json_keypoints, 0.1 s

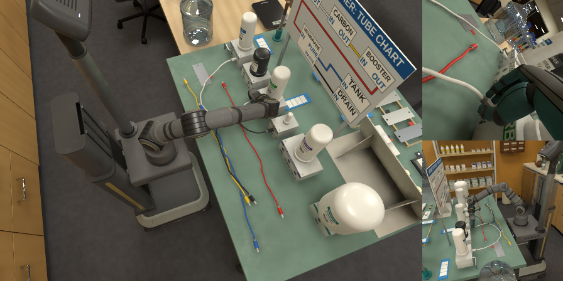R 522 59 45, 14 20 -97, -1 98 21, 15, tips 15 26 103, 15 55 105, 1 53 105. Base. Camera 124 -493 1043, 14 39 -91, 94 -34 0
{"arm": {"points": [505.3, 34.8, 161.2, 522.4, 42.3, 41.4, 522.2, 76.4, 48.5], "thumb": [14.7, 26.5, 102.8], "index": [15.2, 54.7, 105.4], "middle": [1.3, 53.2, 104.9]}, "base": [0.0, 0.0, 0.000]}

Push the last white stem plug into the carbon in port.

{"arm": {"points": [505.2, 34.7, 161.1, 522.3, 41.6, 41.2, 522.1, 76.9, 48.6], "thumb": [12.7, 21.5, 104.7], "index": [20.2, 50.7, 105.4], "middle": [5.3, 50.2, 104.9]}}
